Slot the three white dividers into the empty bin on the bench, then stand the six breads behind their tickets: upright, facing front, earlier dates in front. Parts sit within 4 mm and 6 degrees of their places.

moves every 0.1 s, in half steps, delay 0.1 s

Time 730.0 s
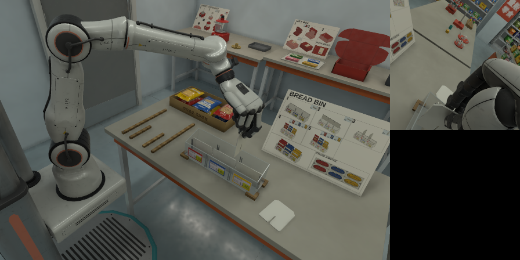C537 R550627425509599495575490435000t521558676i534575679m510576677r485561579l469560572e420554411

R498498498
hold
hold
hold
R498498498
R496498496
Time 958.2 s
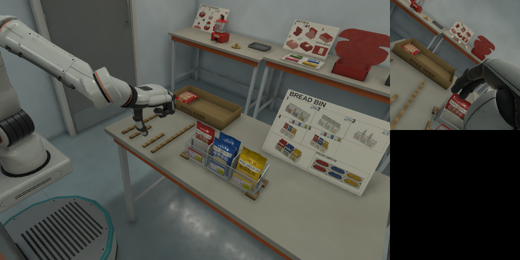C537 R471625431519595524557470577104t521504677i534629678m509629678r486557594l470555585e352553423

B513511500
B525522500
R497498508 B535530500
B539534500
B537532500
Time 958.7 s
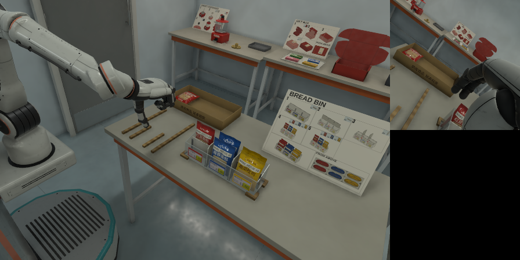C537 R470625446518595524557469577104t521504677i534629678m509629678r486557594l470555585e351553436

B529526500
B518516499
hold
hold
hold
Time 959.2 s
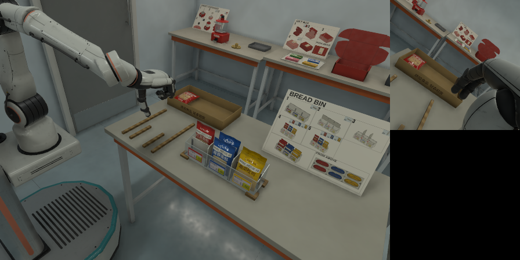C537 R469626461519595524557470577104t521504677i534629678m509629678r486557594l470555585e349553454

hold
hold
R504488519499504506500
R510474537497510514500
R518458560494516521500
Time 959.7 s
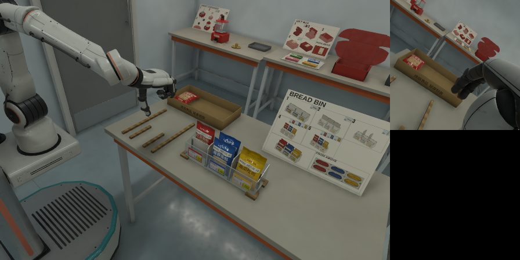C537 R470624463516596523560472575104t521504677i534629678m509629678r486557594l470555585e350553454

R520450575495520526500
R523448585495524526500
R525454585493526523500
R525464587492526521500
R523476589492526519500
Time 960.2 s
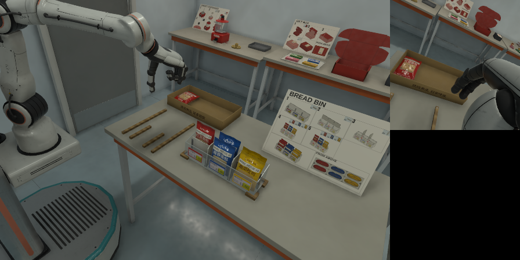C537 R475612483496599516579493561104t521504677i534629678m509629678r486557594l470555585e352553456

R522488591490528517500
R522496591488530515500
R522506593489532513500
R522512595487532511500
R522518593487532509500
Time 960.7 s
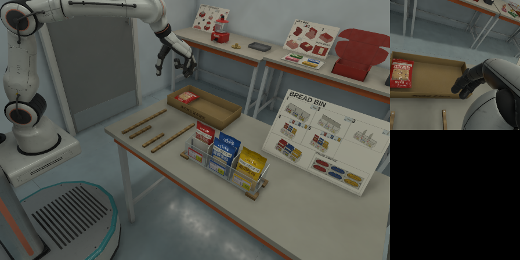C537 R480611507483598508592513536104t521504677i534629678m509629678r486557594l470555585e361555462

R522522593487532507500
R520530591487534505500
R519534588488534501500
R519538587490534499500
R519542587490534497500
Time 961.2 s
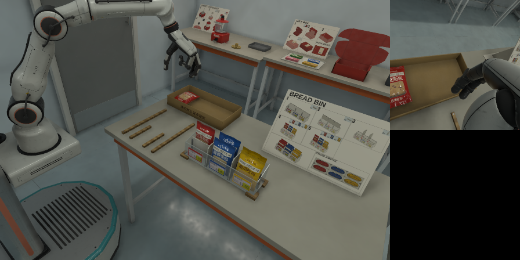C537 R486618531480598502598520503104t521504677i534629678m509629678r486557594l470555585e375562476

R517552584490534495500
R516556580491532493500
R514562576493532493500
R514570574495532491500
R513576568495532487500
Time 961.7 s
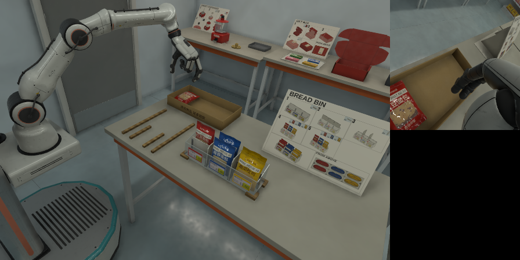C537 R492633554485599500594514469104t521504677i534629678m509629678r486557594l470555585e386575494

R511580566496532485500
R509580565498532486500
R510576559498530486500
R507556543499520490500
R505534525499512494500
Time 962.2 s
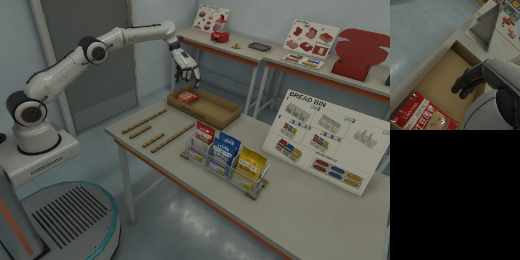C537 R495654572498600500582501443104t521504677i534629678m509629678r486557594l470555585e393596512

R503512508
hold
R498498498
hold
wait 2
R498496496
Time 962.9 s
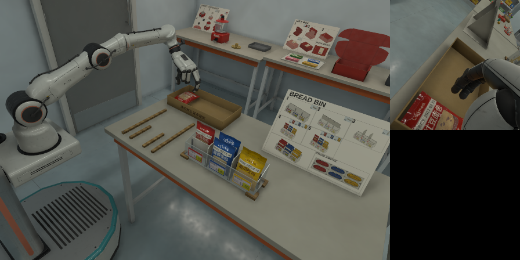C537 R496657574500600500580500440104t521504677i534629678m509629678r486557594l470555585e395604516

hold
R498496496
hold
hold
hold
R511510489
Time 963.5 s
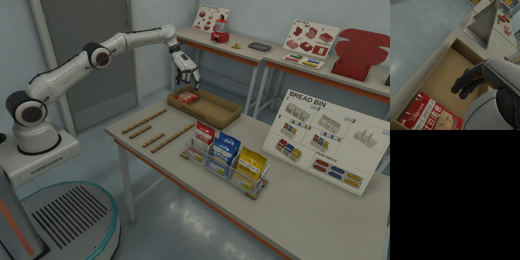C537 R496657573500600500580500440104t521504677i534629678m509629678r486557594l470555585e395603515

R525522476502502500500
R538538466
R542546462502502500500
R529548473
R516540486
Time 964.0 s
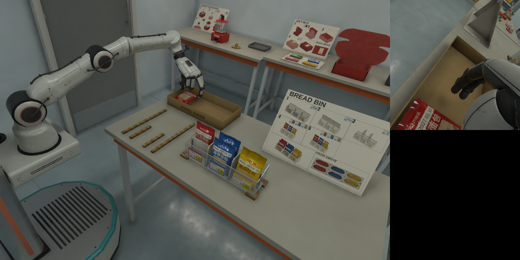C537 R504665567499600500579501439104t521504677i534629678m509629678r486557594l470555585e399606513

R518520486
R529506475
R536500468
R536502468
R527498477
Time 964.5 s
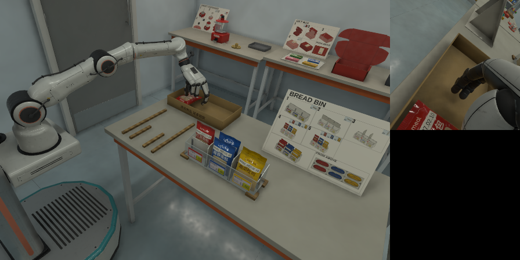C537 R511670562499600501579501439106t521502676i534629678m509629678r486557594l470555585e403610511

R513496487t500504501
R502486496
R491480505
R472482521t500503500
R454492533t500500499
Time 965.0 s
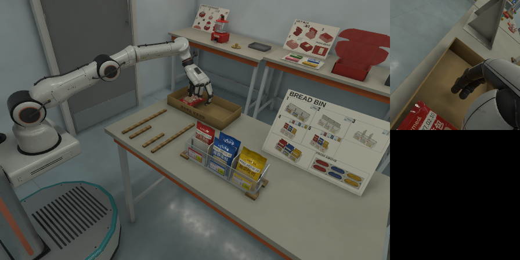C537 R514668559499600501579501439103t521505677i534629678m509629678r486557594l470555585e405614511

R454498533
R463502526t500498500
R479514512t500499500
R492526503
R498534498
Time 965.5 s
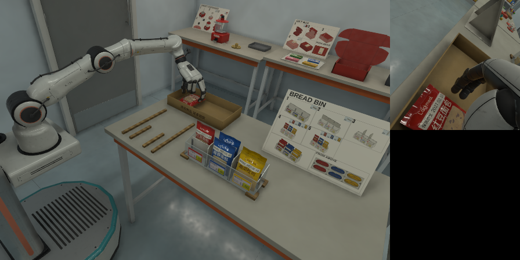C537 R505669567500600500579500439104t521504677i534629678m509629678r486557594l470555585e399606513

R498534498
R498524498
R498510498
R500502498
hold
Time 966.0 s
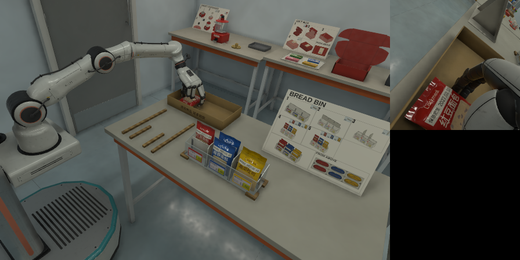C537 R505676567500600500579500439103t521504677i534629678m509629678r486557594l470555585e399606513

Rm500501500
hold
Rt500503500i500498500m500497500
Rt500509500i500492500m500492500
Rt500512500i500489500m500488500
Rt500510500i500489500m500489500
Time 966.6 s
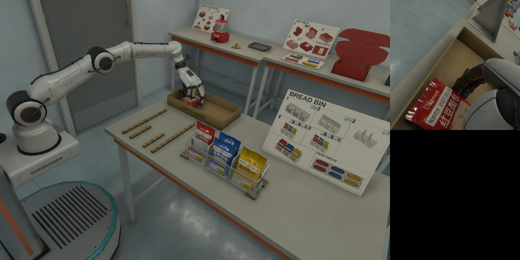C537 R505676567500600500579500439097t521507677i534626678m509626678r486557594l470555585e399607513

Rt500509500i500496500m500496500r500501499l501500499
Rt501524498i499490499m500489498r500500496l501501496
R496500500t502537494i498483498m499483496r500500496
Rt502533494i499481498m499482497r500500496l501501496
Rt501521496i499484499m500486499r500500496l501501497
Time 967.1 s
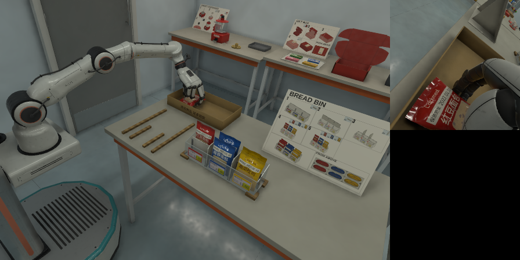C537 R505676567500600500579500439059t522531676i533613677m509611676r486557590l470556581e399607513

Rt500507499r500500496l501501497
Rt500499501i500494500m500495500r500501496l500500497
Rt500498501m500496500r500501496l500500497
Rt500499500i501497500m500497500r499501496l500501497
Rt500501500i501498500m500498500r499501497l500501497
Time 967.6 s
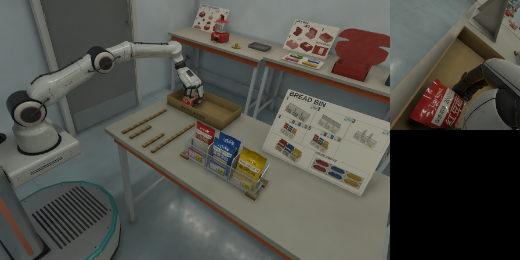C537 R505676567500600500579500439046t522535676i533603677m509603677r487558584l470557576e399606513

Rt500502500r499502499l500501499
Rt500503500i500499500m500498500r500502501l500500501
R498484498t500504500r500500504l501499503
R498466498m500498500r500499505l501498504
R500440498t501505500i500498500r500499505l501498504
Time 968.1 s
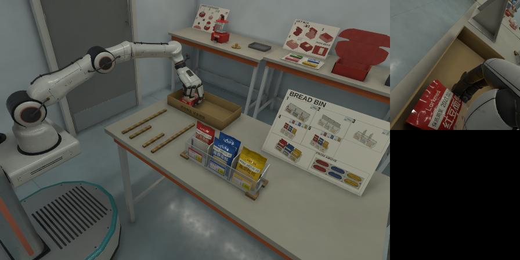C537 R505676567500600500579500439056t521527677i534605678m509604678r486559584l469558576e399606513

R500424498l500499504
R498430500r500500503
R498454498t500506499l500500502
R498478500r500499502
R498490498l501500501
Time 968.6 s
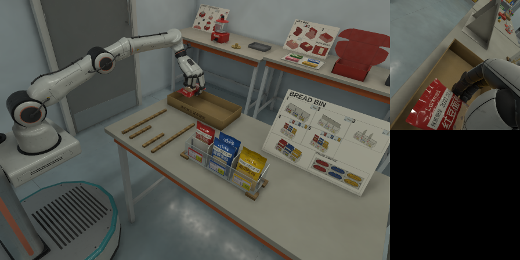C537 R505660567500600501579501439058t521526677i534606678m509605678r486558590l469556581e400608513

Rr500500501l501500501
Rm499498500r500500501
Rl500500501
hold
Rm500497499
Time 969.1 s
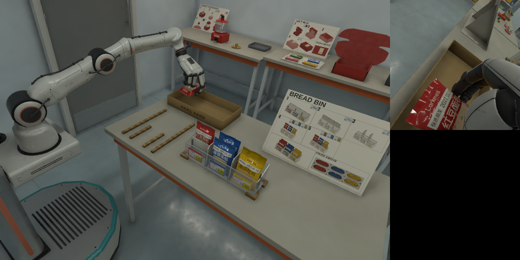C537 R505659567500600501579501439059t521525677i534606678m509606679r486557591l470556583e400608513

hold
hold
hold
R490492495500492502500r500500501
R483484492500484504500
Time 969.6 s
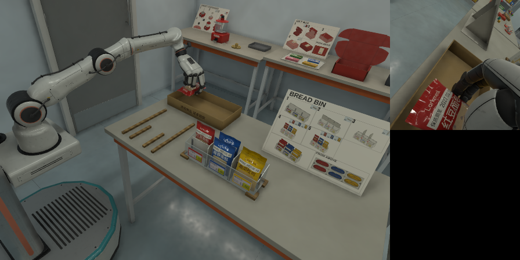C537 R505659567500600501579501439059t521525677i534606678m509605678r486557592l470556583e400608513

R473470487501476506500
R465466484501468508500
R462464482501464510500
R462466482501464510500
R462470482501464508500
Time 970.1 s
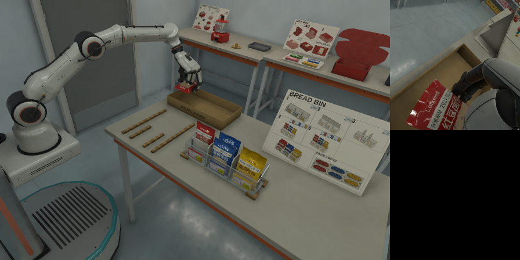C537 R497653564493600499592506460059t521525677i534606678m509605678r486557592l470556583e392587504

R458474481503464508500
R454478479503464506500
R452482477503464506500
R448486476505464507500
R448490476506464505500
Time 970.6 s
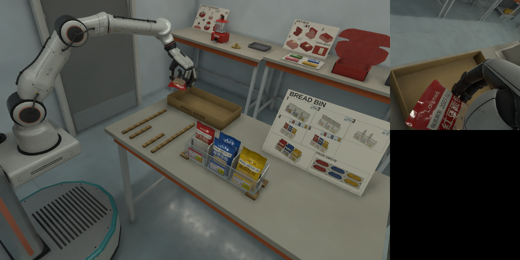C537 R485647558486599496599513495059t521525677i534606678m509605678r486557592l470556583e381571492

R446494476506466503500
R442498476506466503500
R440504474508464501500
R439508471508464499500
R437512469508464499500
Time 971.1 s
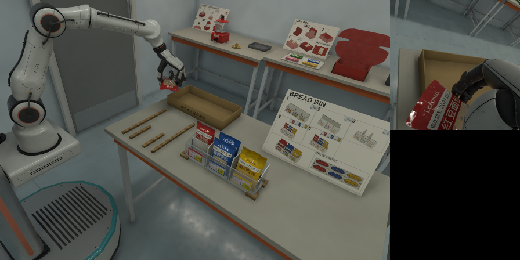C537 R470647552486599495594515530059t521525677i534606678m509605678r486557592l470556583e368560480

R435516469508466497500
R433526469506466497500
R431536470507464495500
R433548471507464493500
R433560469505466490500
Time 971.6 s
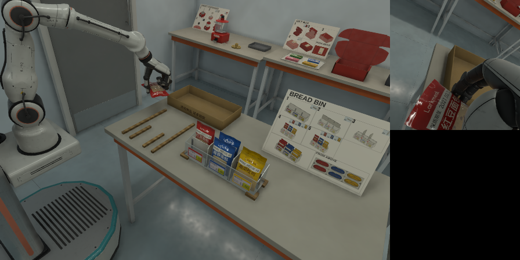C537 R453654544492600497579508561059t521525677i534606678m509605678r486557592l470556583e354554468

R440566474503472492500
R450566477503476494500
R469558485502486496500
R487550493502494498500
R496538498
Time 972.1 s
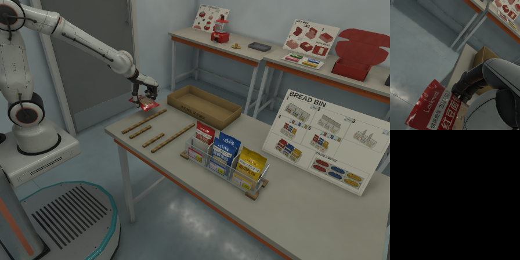C537 R440671538501600499562500578059t521525677i534606678m509606678r486557592l470556583e348553464

R498524498
hold
hold
R500498500
hold
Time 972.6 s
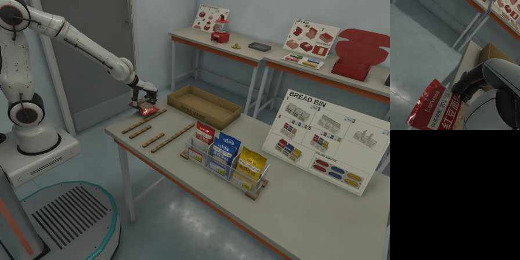C537 R439677537500600500561500579059t521525677i534606678m509605678r486557592l470556583e351553465

hold
hold
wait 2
Rt500502500i500501500m500501500
Rt500493500i500510500m500510500r500500501l501500501
Rt500484500i500518500m500518500
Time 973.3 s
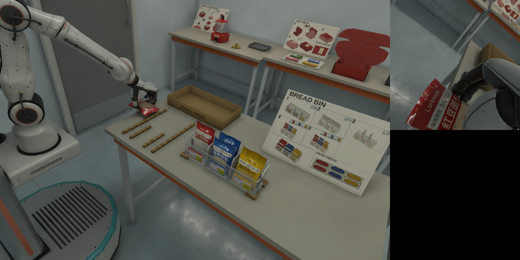C537 R439677538500600500561500579060t521525677i534606678m509606679r486557592l470556583e351553465

Rt501485499i500516499m500516499r500500501l500500501
Rt501488499i500512499m500512499
Rt501495499i500504499m500504499
Rt500499500i500501500
Ri500499500m500499500
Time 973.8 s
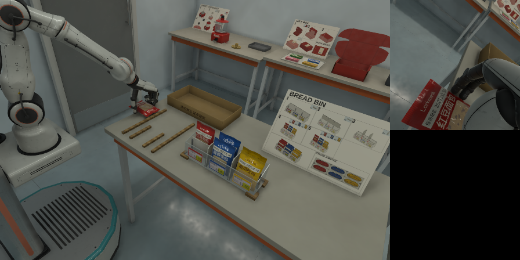C537 R439677538500600500561500579100t522506676i534627677m509627678r486557593l470556584e351553465

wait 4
R498500500
hold
R500500500
hold
hold
R498478498t500501500i500497500m500499500
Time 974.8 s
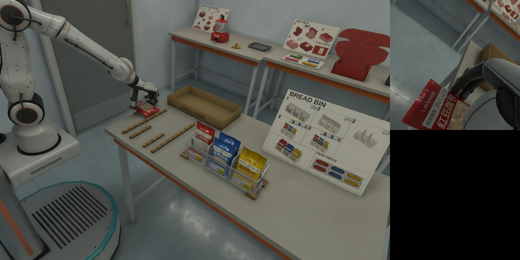C537 R439677538500600500561500579099t521506677i534627677m509627678r486557593l470556584e351553466

R498456500500498500500t500507500i500491500m500493500
R494436499496494502500t500512500i500486501m500488500
R486428497492488501500t500512500i500486501m500488500
R475432491486480502500t500511500i500488500m500488500
R467440488481472504500t500510500i500494500m500488500
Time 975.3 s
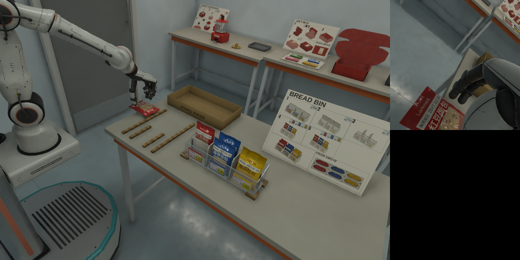C537 R437663537501600496556503583073t521518677i534611678m509614678r486557593l470556584e345552462

R463446488479468504500t500509500i500494500m500495500
R463448488479468504500t500502500m500495500
R465452492477468504500t500503500
R466460494477470504500i500498500
R468466497477470504500t501512498i499494499m500495499r500500497l501500498
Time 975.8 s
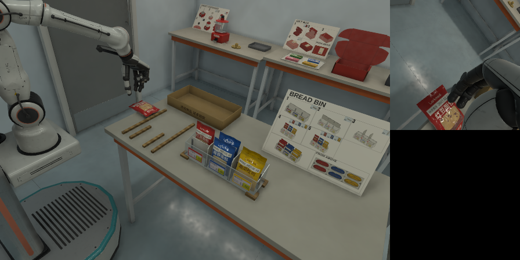C537 R428649533503597477530521593055t522527677i534603678m509603678r486557593l470556584e339552459

R468472499475468503500t500501500i500499500m500499500r499500500l501500500
R470482503475470503500t500499500i500502500m500501500r500500501
R473488505475470503500t499496501r500500502
R475494507476470501500l500500501
R475498509476470499500
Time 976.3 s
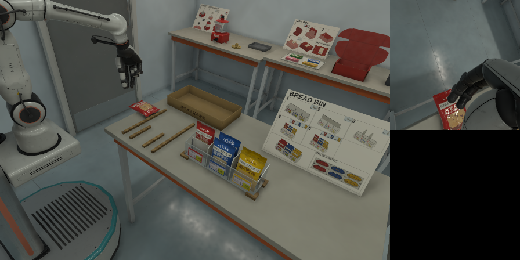C537 R420643532512590459504541591051t521530677i534603678m509603678r486557594l470556584e341552460

R475504511476472499500
R478510514474472499500
R480516514474472497500
R482520516476472497500
R482524516476472495500
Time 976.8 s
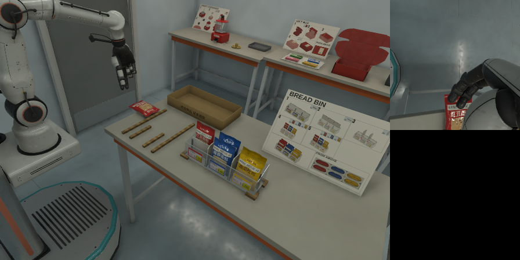C537 R415645535528578444483561577052t521530677i534603678m509603678r486557594l470556585e346553467

R486528517477474493500
R488536521475474493500
R493544523475474491500
R495554524477474491500
R499562526477474489500
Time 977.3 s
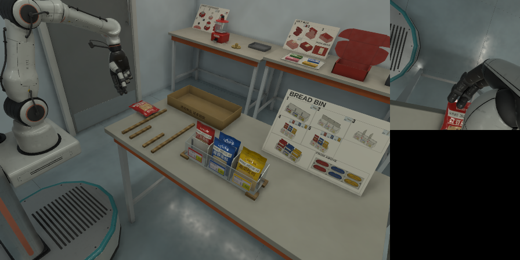C537 R414654540548561437471579554052t521530677i534603678m509603678r486557594l470556585e350555478

R503570528477474487500
R507576533477474487500
R509576531479474488500
R509572529481476490500
R506552519487482493500
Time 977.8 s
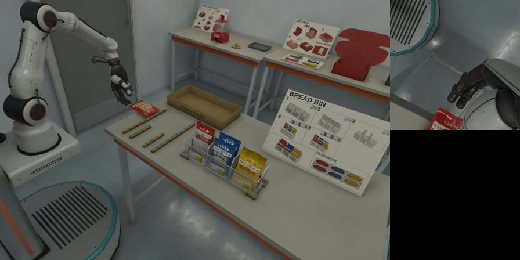C537 R416673549569540439471592528052t521530677i534603678m509603678r486557594l470556585e354563498

R505532511492488495500
R502514504498492498500
hold
hold
hold
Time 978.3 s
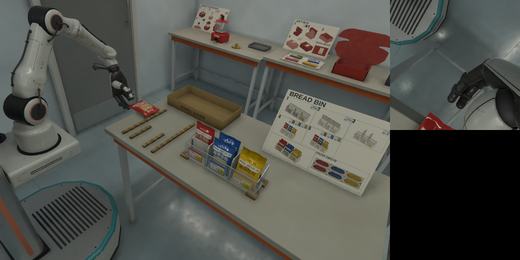C537 R417679552575534443473594520052t521530677i534603678m509603678r486557594l470556585e355568506

hold
hold
R500498496
R502498496
hold
R500498498
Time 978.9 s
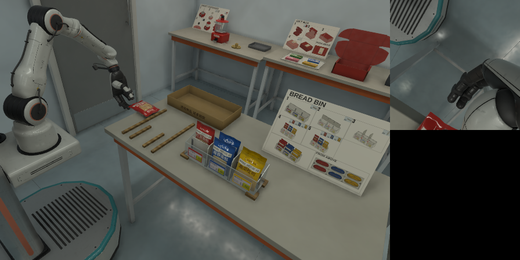C537 R418679552574534443473594521052t521530677i534603678m509603678r486557594l470556585e355568506

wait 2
R511498491500502500500
R524498484500504500500
R541498474502508500500
R552498467502510500500
R554498466500510500500
